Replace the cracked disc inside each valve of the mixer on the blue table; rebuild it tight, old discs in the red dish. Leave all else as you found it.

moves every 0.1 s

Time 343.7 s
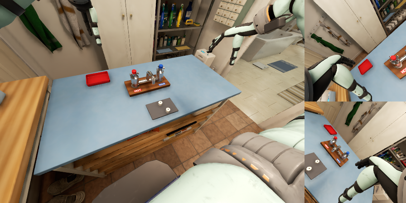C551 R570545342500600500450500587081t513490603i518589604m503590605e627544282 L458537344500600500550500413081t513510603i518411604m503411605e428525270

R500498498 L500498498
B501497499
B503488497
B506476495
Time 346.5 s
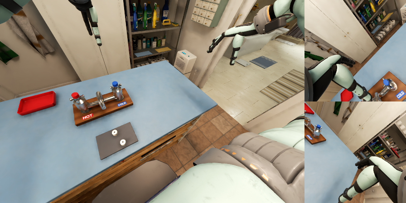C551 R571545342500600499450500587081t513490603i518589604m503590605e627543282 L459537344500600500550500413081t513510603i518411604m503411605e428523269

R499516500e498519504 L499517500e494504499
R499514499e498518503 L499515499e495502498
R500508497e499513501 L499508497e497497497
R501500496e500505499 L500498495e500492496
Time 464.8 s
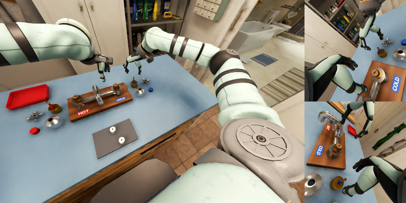C552 R485591366500600500401500515055t513505605i520572605m505573606e573549331 L459580342499600498506498400054t512494605i520428605m505427606e413523260

L524520509501508499500
L512514504501505500500
L504507500
hold
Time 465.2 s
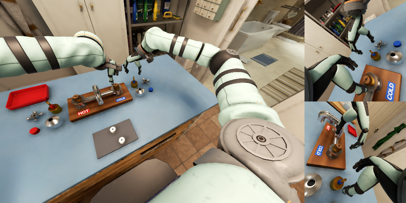C552 R485591366500600500401500515055t513505605i520572605m505573606e573549331 L465585345499600499500499400054t512494605i520428605m505427606e418529264

hold
hold
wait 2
R499499499 L499499499
hold
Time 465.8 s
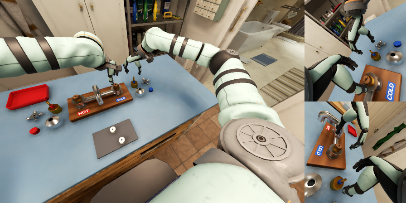C552 R485591366500600500401500515055t513505605i520572605m505573606e573549331 L465585345499600499500499400054t512494605i520428605m505427606e417529264

L499499498
hold
hold
L500509497501501499500t501496500i500502500m500503500
L500519496t501491500i500508500m500509500
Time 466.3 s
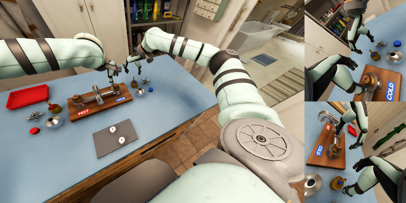C552 R485591366500600500401500515055t513505605i520572605m505573606e573549331 L464588344500600500499500400053t512493605i520428605m505427606e417530264

L500521496t500488500i500512500m500512500
L500517497t500497500i500501500m500501499
L500509498t500493499i499502499m500503498
Lt500498500i500504500m500504500
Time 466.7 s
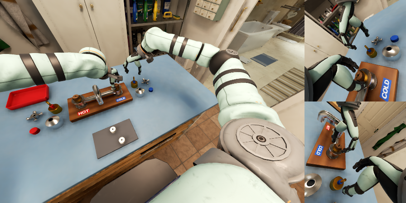C552 R485591366500600500401500515055t513505605i520572605m505573606e573549331 L465595344500600500499500400038t513485604i520434605m505435605e416534265

Lt500499500i500504500m500503500
Lt500495500i500505500m500504500
Rt500502500i500497500m500497500 Lt500497500m500503500
Rt500504500i500495500m500495500 Lt500496500i500505500m500505500
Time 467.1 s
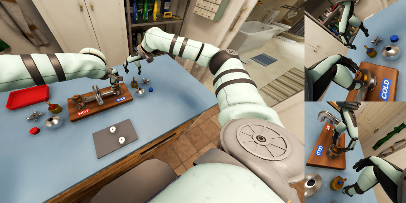C552 R485591366500600500401500515054t513506605i520572605m505573606e573549331 L465595344500600500499500400028t513480604i520440605m505440605e416535265

Rm500495500 Lt500496500i500505500m500504500
Rt500504500i500495500m500495500 Lt500496500i500505500m500505500
Rt500504500 Lt500496500i500505500m500505500
Rt500504500 Lt500501500i500505500
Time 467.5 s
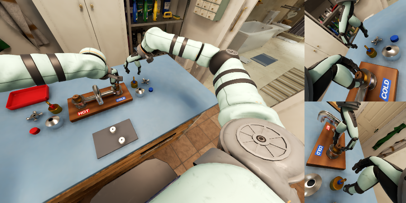C552 R485591366500600500401500515043t513510605i520566605m505567606e573549331 L465595344500600500499500400020t513478605i520445606m505445605e416535265

Rt500501500m500498500 Lt500498499i500501499m500500499
Rt500505500i500497500m500496499 Lt501492498i499502499m500502499
Rt500501500i500499500m500499500 Lt501487496i499504498m500504498
Ri500501500 Lt501487497
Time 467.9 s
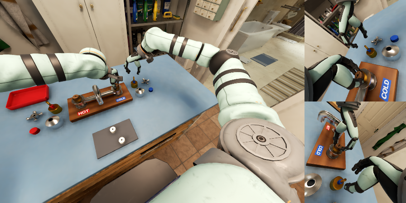C552 R485591366500600500401500515038t513513605i520564605m505564605e573549331 L465595344500600500499500400019t513477604i520446605m505445605e416535265

Ri500501500 L500497498i499506498m500505498
Ri500501500 L500490498
R500498497 L498480499
R499496488500497500500 L490468498500498500500e498481494
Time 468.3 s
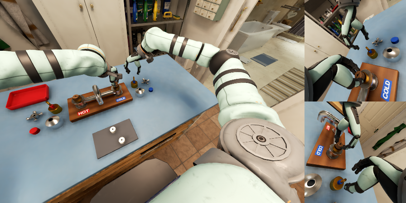C552 R485591366500600500401500515039t513513605i520565605m505565606e573549331 L464591344500600500499500400018t513476604i520446605m506445605e416532264

R499495477500493500500 L480459497500495500500e494477490
R498493461500489500500 L467460495500494500500
R497493449500485500500 L455468494500495500500
R496496442500482500500 L446482494500495500500
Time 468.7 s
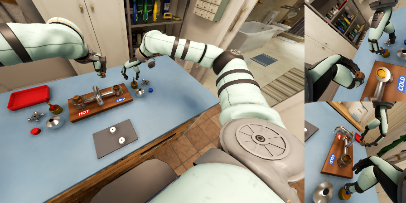C552 R484590351500600500400500499039t513513605i520565605m505565606e576548330 L450576343500600500507500400018t513476604i520446605m506445605e409525258

R496500438500481500500 L441494495500495500500
R497505437499480500500 L440500495500495500500
R497509437499480500500 L441505494500495500500
R497511437499481500500e490506503 L443511494500495501500
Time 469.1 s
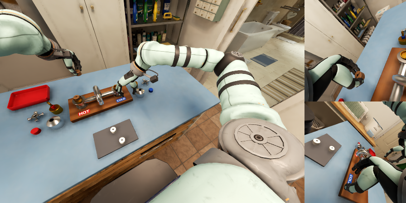C552 R483593324500600501405500470039t513513605i520565605m505565606e577550330 L424576341501600500514500401018t513476604i520446605m506445605e398528249

R497511437499481499500 L444516494500495501500
R497511436499480499500 L445520494500495500500e487515489
R497511438499480500500 L445521495500495500500
R498510444499482500500 L445521495500495501500
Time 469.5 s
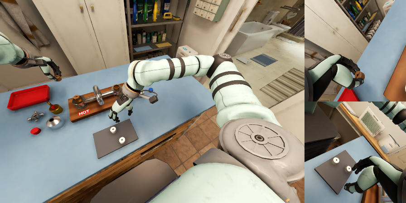C552 R481598297500600500418500443039t513513605i520565605m505565606e569553332 L399585339501600500522499402018t513476604i520446605m506445605e392534243

R498509451500485500500 L446521495500495501500
R499506463500489500500 L446521495501495501500
R500503477499493500500 L448520495501495500500
R500501489 L452519495500495500500
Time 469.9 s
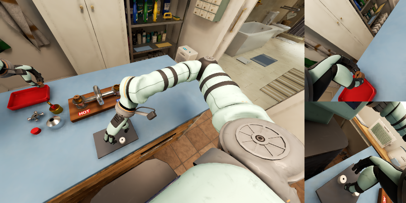C552 R481602281500600500429500430039t513513605i520565605m505565606e560557333 L375595338501600500529500404017t513476604i520446605m506445605e390543242

L459516496500496501500
L471511497
L483506498501498501500
L494501499
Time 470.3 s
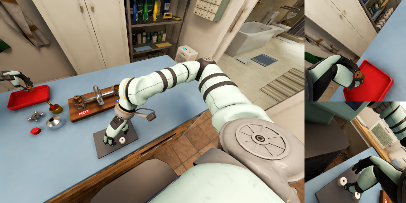C552 R481602280500600500429500430039t513513605i520565605m505565606e559558333 L360602336501600500533500406017t513476604i520446605m506445605e391550245

L500498499
L502498499
hold
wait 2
R501499499
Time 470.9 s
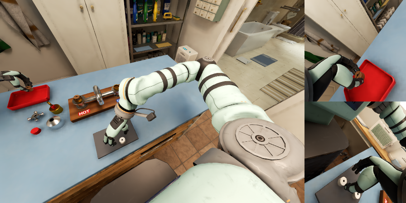C552 R481602280500600500429500430039t513513605i520565605m505565606e559558333 L360602337500600500534500406017t513476604i520446605m506445605e392550245

R502499499 L504497499
hold
hold
R502510500t500502500i500499500m500498500 L501505497
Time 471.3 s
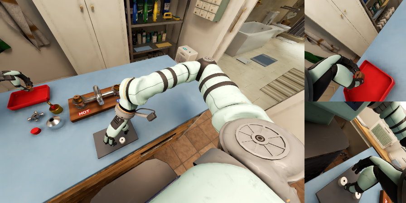C552 R481602281500600500429500430039t513513605i520565605m505565606e560558333 L360602337500600500534500406017t513476604i520446605m506445605e391550245

R503520501t500501500m500499500 L501513497499500500500
R502521500t500506499i500497500m500497499 L501518498
R501516500t499502500m500497500 L501519498
R501508499501500501500t500502500i500499500m500498500 L501515498
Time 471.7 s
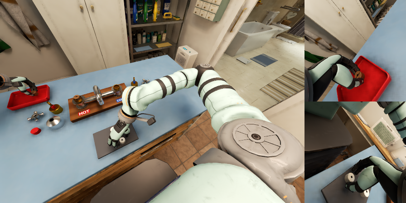C552 R482611281500600500429500430033t513517604i520562605m505561605e561564332 L360610336500600499534499406017t513476604i520446605m506445605e392554246

Rt500506499i500497499m500496499 L502509498
R501499499t500501500i500499500m500499500 L502503498
Rt500505499i500497499m500497499 L502500498
Rt500499500i500499500m501501500
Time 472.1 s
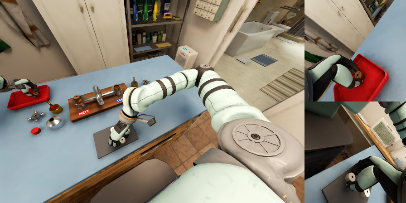C552 R482611281500600500429500430027t513520604i520560605m505559605e561565332 L360613336500600499534499406017t513476604i520446605m506445605e393556246

hold
Rt500500501i500499501m500498501 Lt500492498i500504499m499504499
Rt500503500i500497500m500496500 Lt500497500i500501500m500501500
Rt500504500i500496500m500495500 Lt500501500i500499500m500499500
Rt500505500i500495500m500495500 Lt500501500i500499500
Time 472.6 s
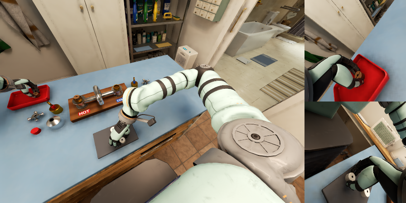C552 R482611281500600500429500430023t513522604i520558605m505556605e561565332 L360613336500600499534499406019t513477605i520445605m505445605e393556246

Ri500496500m500495500 Lt500502500i500498500m500498500
Rt500499500i500496500m499500500 Lt500502500i500497500m500497500
Rt500502499i500499499m500499499 Lt500506500i500494500m500494500
Rt500508498i500498499m500497498 Lt500508500i500492500m500492500
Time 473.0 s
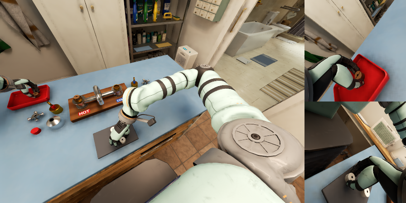C552 R482611281500600500429500430020t513521605i520554605m505555605e561565332 L360613336500600499534499406026t513480605i520442605m505441605e393556246

Rt501512497i499497499m500494498
Rt501509498m500496499
hold
Li500499500
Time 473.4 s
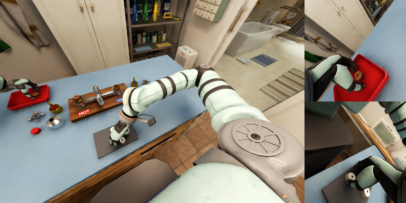C552 R482611281500600500429500430018t513524604i520555605m505554605e561565332 L360613336500600499534499406038t513486605i520436605m506435605e393556246

R501497499t500507498
R501490499
R500482501499501499500 L501497498
R497476512499507499500 L501492498
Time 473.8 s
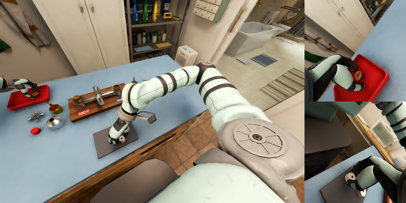C552 R481606282500600500428500431018t513524604i520555605m505554605e561562332 L360612336500600499534499406039t513486605i520435605m506435605e393556246

R493473525500515500500 L501485499e501491502
R490476538500522500500 L502476499
R488480548500528500500 L505469498500501500500
R487481552501531500500 L523469494500503500500
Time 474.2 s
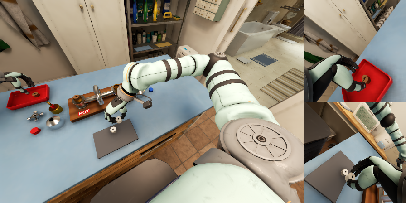C552 R477597297501600499410500456018t513524604i520555605m505554605e566552332 L361603336500600500533499406039t513486605i520435605m506435605e391550244

R487481553501531500500t501509498i500495499m500494498 L542473489500506500500
R486481553501531500500t501510498 L554478486500508500500
R486483553501531500500t501511497 L559483486500509499500
R486488554501531501500 L561485486500510499500
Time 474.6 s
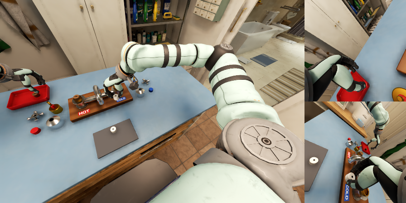C552 R470589325501600499400501508018t513524604i520554605m506554605e566545333 L386593331500600500521500402039t513486605i520435605m506435605e386540235

R486493553501530500500 L561487486500510499500e500484496
R488496547501527500500 L562488487499509499500
R490499538501523500500 L561488486499509499500
R495506522501516500500 L557488487500509499500
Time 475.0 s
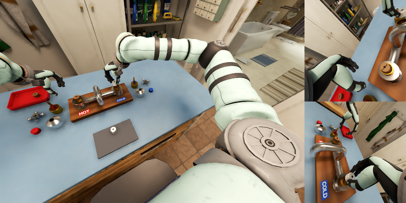C552 R465589344501600498411501545018t513524604i520554605m506554605e561543333 L412589325500600500507500400039t513486605i520435605m506435605e386533233

R498509507502510500500 L550489489500508499500
R500506501501505500500t500509498 L536492491499506499500
Rt500507498i499497499m499495498 L522495494499504500500
R500499498501500501500 L512497497
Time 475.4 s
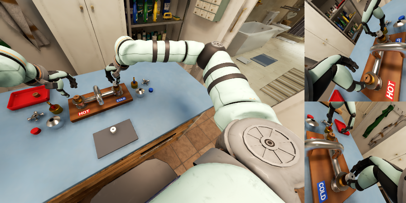C552 R465591345500600499414501550018t513524604i520554605m505554605e559544333 L425586322500600500500500400039t513486605i520435605m506435605e387530235

R500499498
Rm500496498
hold
hold
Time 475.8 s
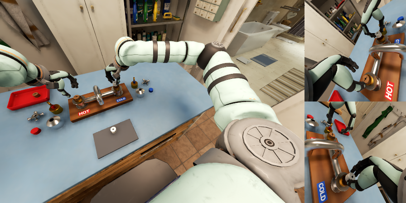C552 R464591345500600500414500550018t513523604i520555605m505554605e559545333 L426586322500600499499499400039t513486605i520435605m506435605e388530235

hold
L500499499
L499499499
hold
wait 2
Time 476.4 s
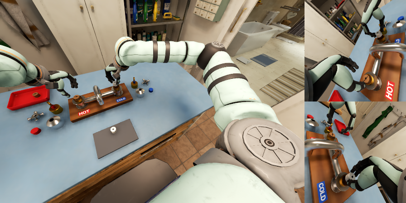C552 R465591345500600500414500550018t513523604i520555605m505554605e560545333 L425586322500600499499499400039t513486605i520435605m506435605e388530235

R501504499500500499500 L501510499501500500500t500495500i500505500m500505500
R501509500 L501521499i500502500m500502500
R500509500 L501522500t500498500
R500508499 L501517499t500499500i500501500m500501500
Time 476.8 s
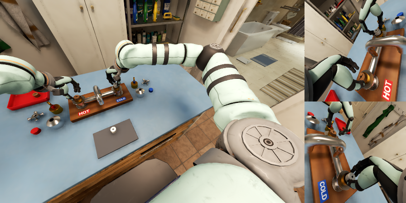C552 R465595345501600500414501550018t513523604i520554605m505554605e559546333 L425593322500600500499500400033t513483605i520437605m505438605e387535236

L501509499t500494499i499504500m500503500
Rt500510498m500497500 Lt500499500i500501500m500501500
R500500500i499496499 Lt500494499i500502500m500503500
Rm500496499 Lt500502500i501500500m500501500
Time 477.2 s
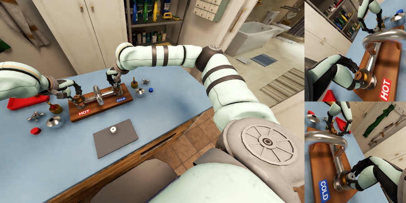C552 R465596345501600500414501550018t513523604i520554605m505553605e559547333 L425596322500600500499500400028t513480604i520440605m505439605e387536237

Rt500507498i500497499m500497498 Lt500499500i500503500m500502500
Rt500503500i500499500m500499500 Lt500497500i500505500m500505500
Rt500499500i500501500m500501500
Rt500499500i500502500m500502500 Li500505500m500505500
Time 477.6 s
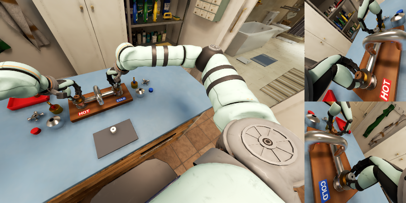C552 R465596345501600500414501550020t513522605i520555605m505554605e559547333 L425596322500600500499500400021t513478604i520444605m505444605e387536237

Rt500498500i500502500m500502500 Lt500502500i500505500m500505500
Rt500498500i500503500m500503500 Li500505500m500499500
Rt500494500i500506500m500507500 Lt500497500i500501500m500501500
Rt500493500i500508500m500509500 Lt501490498i499501499m500502499
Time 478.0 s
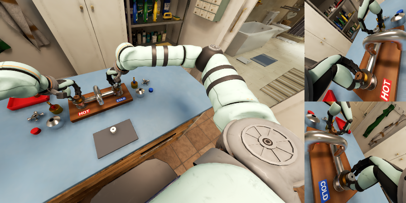C552 R464596345501600500414501550026t513519605i520559605m505558605e559547333 L425596322500600500499500400021t513480604i520447606m505445605e387536237

Lt501489498m500504499
Lt501492498m500503499
Li499504499m500504498
hold
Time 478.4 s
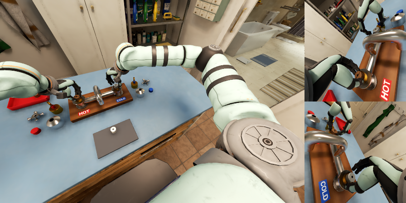C552 R465596345501600500414501550038t513514605i520565605m505565605e559547333 L425596322500600500499500400018t513476604i520446605m506446605e387536237

L501497499t500493498
L501490499t500492498
R501496499 L498482499500499500500
R501486499 L484480500500493500500
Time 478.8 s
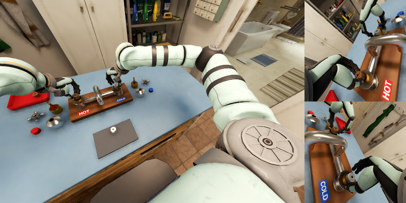C552 R465596345501600500414501550038t513514605i520565605m505565605e559547333 L425592322500600500500500400018t513477604i520446605m506446605e387534236

R501476496500499500500 L467482502500488500500t500491498
R501469480500492500500 L452490504500486500500i500504499
R503466463500483500500 L443499505500487500500m499504499e496502493
R505470451500477500500 L440504504500488500500t500490497i500505498m499505498
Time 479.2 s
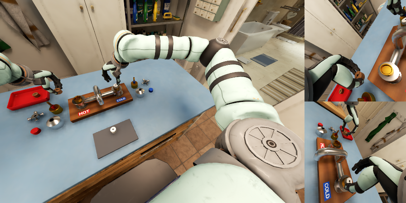C552 R465584337500600500408500539038t513514605i520565605m505565605e561541333 L405589324501600500519500402018t513476604i520446605m506446605e385532232

R507475442499473500500 L440506505501487501500
R508486437499471500500 L440509505501487501500t501489497i499506498m500507498
R507500437499471500500 L442511505500487501500
R506521445499471499500 L442513506500487501500m500506498
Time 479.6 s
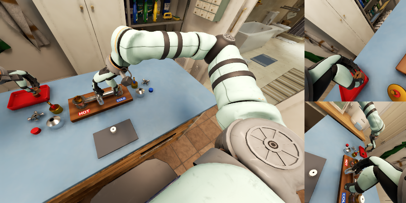C552 R468578311500600501400500498038t513514605i520565605m505565605e562539333 L379593327501600500538500408017t513476604i520447605m505446605e384537232

R506539455499471499500 L443515506500488501500
R505545464499473500500 L448515505500489501500
R504542472499477500500 L455513504501490501500
R504530480499484500500 L468508503501493501500
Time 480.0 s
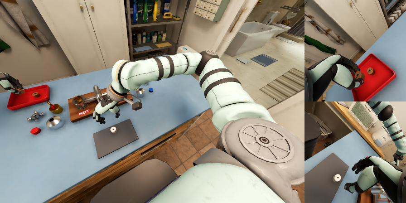C552 R470596295501600500409501459038t513514605i520565605m505565605e558553333 L355600329501600500553499415017t513476604i520447605m505446605e388545238

R503518487499491500500 L481504501501495501500
R502508493500496500500 L493501499
hold
L501499499500500501500
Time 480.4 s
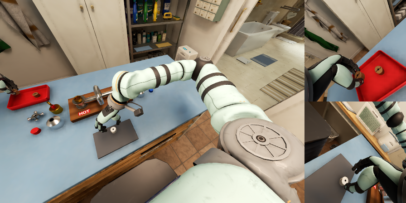C552 R470602291501600500413501451038t513514605i520565605m505565605e556558333 L350601330501600501557500418017t513476604i520447605m505446605e389548241

hold
hold
hold
hold
L503497499
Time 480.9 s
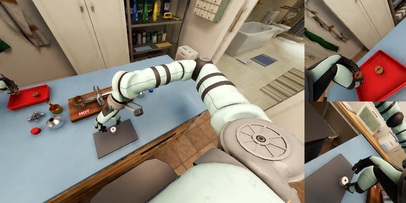C552 R470602291501600500413501451038t513514605i520565605m505565605e556558333 L350601330500600500557500418017t513476604i520447605m505446605e389548242

hold
hold
L502497498
hold
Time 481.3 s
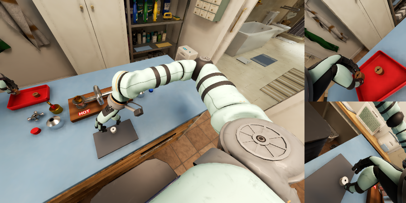C552 R470602291501600500413501451038t513514605i520565605m505565605e556558333 L350601330500600501557500418017t513476604i520447605m505446605e389548242

hold
R500510500500499501500t500505500i500495500m500495500 L501506499
R500520501i500498500m500498500 L501514499
R500521501t500503500 L502518500
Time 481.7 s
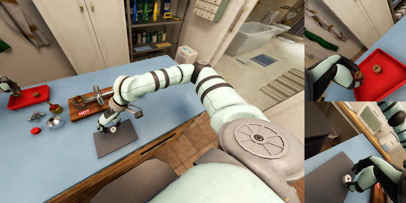C552 R470606292500600500413500450032t513517605i520562605m505562605e557561333 L350604330500600501557500418017t513476604i520447605m505446605e390550242

R501516500t500502500i500499500m500499500 L502519499
R501509499t500506499i500497500m500496499 L502516498
Rt500501500i500499500m500499500 L502510498
Rt500505499i500498500m500497499 L501504498
